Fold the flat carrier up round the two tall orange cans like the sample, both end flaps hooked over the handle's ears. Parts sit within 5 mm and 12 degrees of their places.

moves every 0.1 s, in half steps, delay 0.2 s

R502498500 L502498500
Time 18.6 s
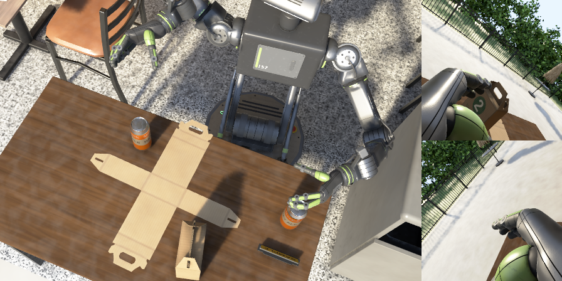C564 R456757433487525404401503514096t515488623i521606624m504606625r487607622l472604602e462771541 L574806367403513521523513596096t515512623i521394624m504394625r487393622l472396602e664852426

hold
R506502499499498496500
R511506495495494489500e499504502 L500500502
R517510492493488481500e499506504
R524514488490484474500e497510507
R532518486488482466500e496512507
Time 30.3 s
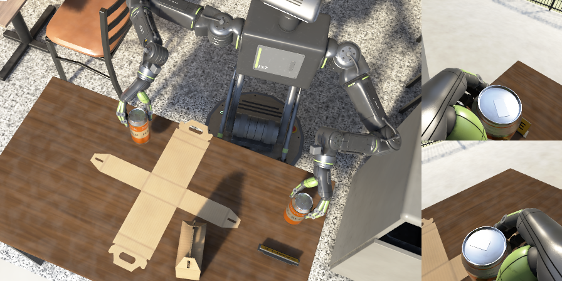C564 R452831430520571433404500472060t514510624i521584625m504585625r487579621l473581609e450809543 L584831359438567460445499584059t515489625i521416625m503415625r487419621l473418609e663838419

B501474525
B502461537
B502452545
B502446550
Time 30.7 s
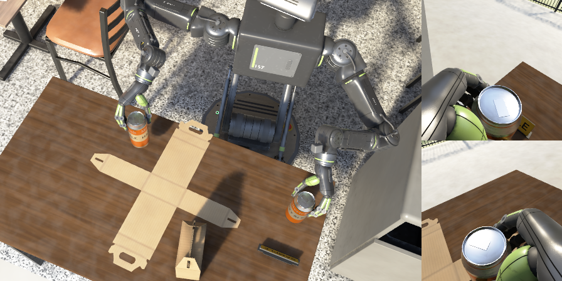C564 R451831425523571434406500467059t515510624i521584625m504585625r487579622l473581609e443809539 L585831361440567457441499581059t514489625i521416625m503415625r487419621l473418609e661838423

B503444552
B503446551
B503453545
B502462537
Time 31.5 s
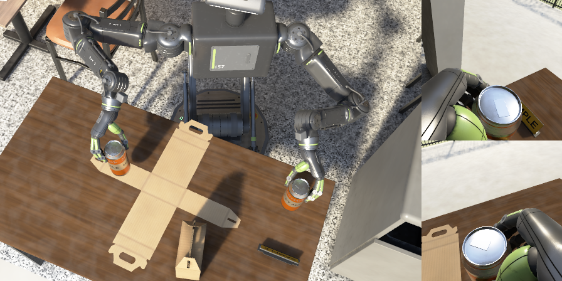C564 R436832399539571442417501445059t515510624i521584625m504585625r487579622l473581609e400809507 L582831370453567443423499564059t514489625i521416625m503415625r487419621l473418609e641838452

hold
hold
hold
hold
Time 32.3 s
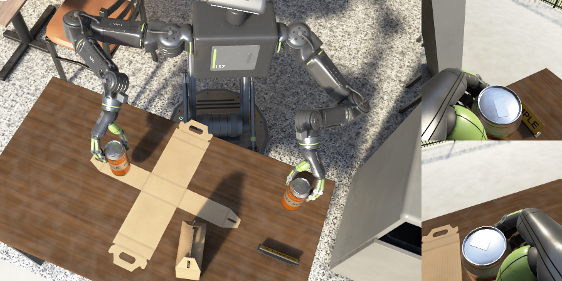C564 R436832399539571442417500445059t515510624i521584625m504585625r487579622l473581609e400809507 L583831371453567443423499564059t514489625i521416625m503415625r487419621l473418609e640838452

R507496459500488502500 L413504506500522498500
R509494459499486502500 L403504506500526498500
R512492456499482502500 L398504510500528500500t503473495m501512498r501503500
R514492454499482502500 L398504512500528500500
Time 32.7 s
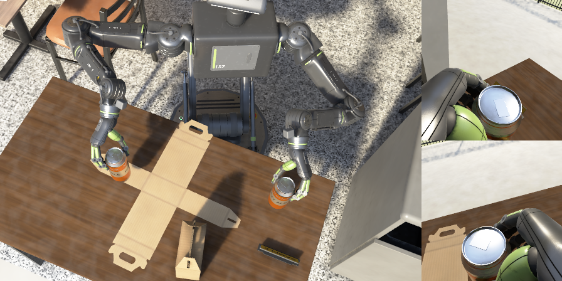C564 R438832392543572445421500439059t515510624i521584625m504585625r487579622l473581609e399810501 L568832372447568450431500573059t514489625i521416625m503415625r487419621l473418609e636839448

R519494459498480500500 L398504510500528500500e443510468
R525498465500480500500 L397506508500528498500
R530504481500480502500 L398506510500528498500t502474496i499512499m501511498
R538506495499480502500 L398504510498528500500t502475496
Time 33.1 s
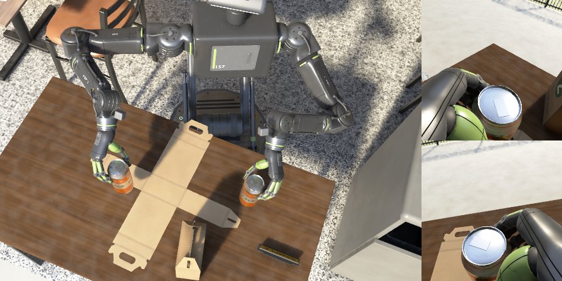C564 R440832383549572451430499429059t515510624i521584625m504585625r487579622l473581609e400812492 L548834374438568461446500584059t515489624i521416625m504415625r487419621l473418609e625840442

R541510509499482502500 L398504510500528500500i500511499
R543510519500482502500 L398504510500528500500t502476496
R545512526500482502500 L398502510500528500500e445474474
R545512533500484500500 L397504508500526500500e455454474
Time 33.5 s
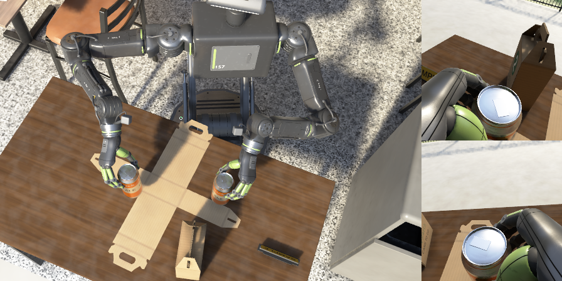C564 R449835381555573460442499418059t515510624i521584625m504585625r487579622l473581609e400814487 L522837377432569476468500595059t515490624i520416625m504415625r488419621l473418609e612840436

R540512532500486500500 L399504507500526500500t501476497r500502500e445458476
R536508529500488502500 L401504509500526500500e434476483
R533508525500490502500 L414504508500524500500t501477497i499510500
R527506520500490500500 L433500505498518500500
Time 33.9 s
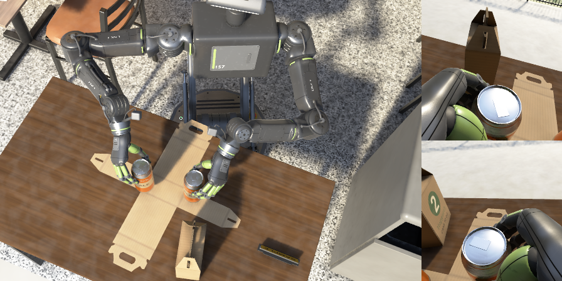C564 R458839387559574467452499412059t515510624i521584625m504585625r487579622l473581609e400813489 L498839379429570491488500599059t515490624i521416625m504415625r487419621l473418609e600833431

R518502514 L466498504498510500500t502475496
Lt502474496i500512499
Lt502472495i500513499r500503500
Lm501512498
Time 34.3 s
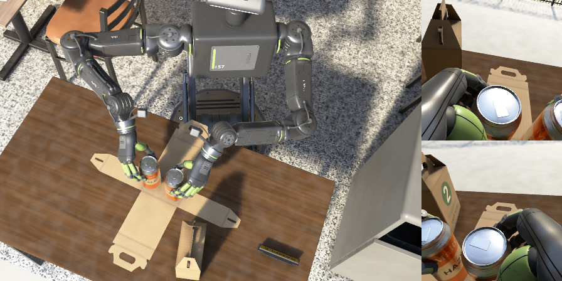C564 R463841390560574470457499410059t515510624i521584625m504585625r487579622l473581609e400813489 L486840380429570499499501600059t515490624i520416626m504415625r487419622l473418609e590831429

hold
hold
R510506498 L493506506
R515518494 L488514511502498500500t503473496i500512499
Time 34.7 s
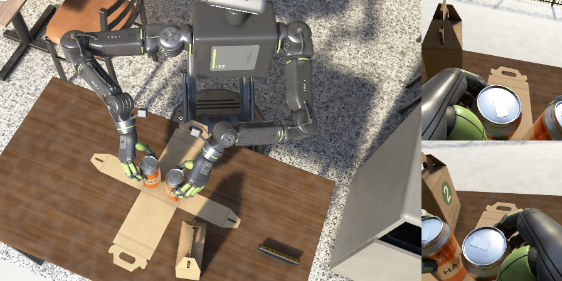C564 R463841390560574470457499410059t515510624i521584625m504585625r487579622l473581609e400813489 L486840380429570499499501600059t515489624i520416626m504415625r487419622l473418609e590831429

R515520494 L488516511
R510514498500500500500 L494512508500500500500t502474496m501511498
R506510501 L497510505
R503508503 L501508504t502475496i500511499
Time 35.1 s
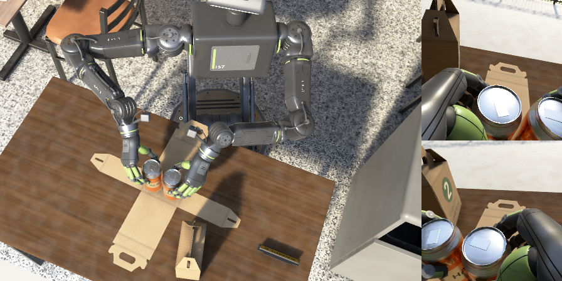C564 R465845389560574471457499410059t515510624i521584625m504585625r487579622l473581609e400815487 L484844381429570499498500600059t515490624i521416626m504415625r487419622l473418609e588833430

R501502504
L503500503
hold
R502500501t501525496m500491499r501498500 Lt501476496m500511498
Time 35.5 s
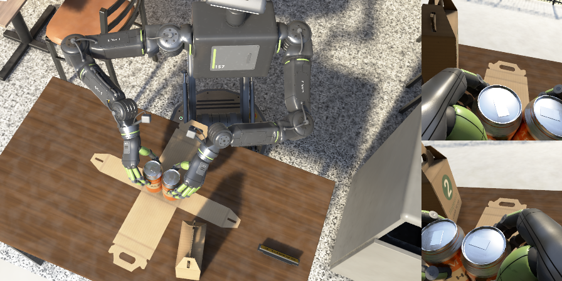C564 R465846389560574470457499410059t516510624i521584625m504585625r487579622l473581609e400815486 L483845382429570499499500600059t515490624i521416626m504415625r487419622l473418609e588834430

R500494502500500500500 L502496501
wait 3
L503494503
hold
hold
L502496501
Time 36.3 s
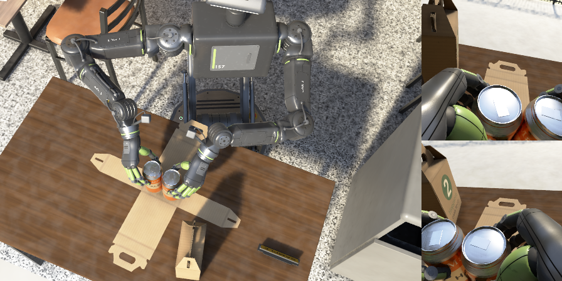C564 R465846388560574471457499410059t516510624i521585625m504585625r488579622l473581609e400815486 L483845382429570499498500600059t516490624i521416625m504415625r487419622l473418609e588834430

L503494503
hold
Rt500525497
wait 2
R502498501t500514499i500493500m500495500r500499500 L500498502t500486499i500506500m500506499r501501500
R504502501t500501500i500499500m500499500r500499500 Lt500499500i500501500m500501500r500501500
R505504503t500498500i500502500m500502500r500502500l500502500 Lt500502500i500498500m500498500r500498500l500498500
Rt500496500i500504500m500504500r500504500l500504500 Lt500504500i500496500m500496500r500496500l500497500
